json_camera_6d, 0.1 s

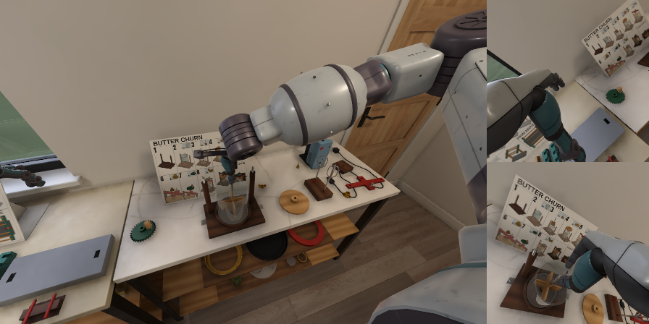R -44 44 619, 0 77 64, -14 -64 76, 10, tips 22 37 153, 23 80 155, 9 54 93. L -578 116 427, 0 77 64, 5 64 -77, 119, tips 21 28 143, 30 -144 145, 6 -144 146. Base. Head -18 40. Camera 676, 0 -77 -64
{"right": {"position": [-0.044, 0.044, 0.619], "rotation": [-0.990, 0.089, -0.111, -0.142, -0.635, 0.759], "gripper": 0.010, "thumb": [0.022, 0.037, 0.153], "index": [0.023, 0.080, 0.155], "middle": [0.009, 0.054, 0.093]}, "left": {"position": [-0.578, 0.116, 0.427], "rotation": [0.999, -0.032, 0.035, 0.048, 0.637, -0.769], "gripper": 0.119, "thumb": [0.021, 0.028, 0.143], "index": [0.030, -0.144, 0.145], "middle": [0.006, -0.144, 0.146]}, "base": [0.000, 0.000, 0.000], "head": [-0.311, 0.691]}

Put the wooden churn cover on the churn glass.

{"right": {"position": [-0.044, 0.022, 0.600], "rotation": [-0.990, 0.089, -0.111, -0.142, -0.635, 0.760], "gripper": 0.010, "thumb": [0.022, 0.036, 0.153], "index": [0.023, 0.080, 0.155], "middle": [0.009, 0.054, 0.093]}, "left": {"position": [-0.578, 0.116, 0.427], "rotation": [0.999, -0.032, 0.036, 0.048, 0.637, -0.769], "gripper": 0.119, "thumb": [0.021, 0.028, 0.143], "index": [0.030, -0.144, 0.144], "middle": [0.006, -0.144, 0.146]}, "base": [0.000, 0.000, 0.000], "head": [-0.309, 0.691]}
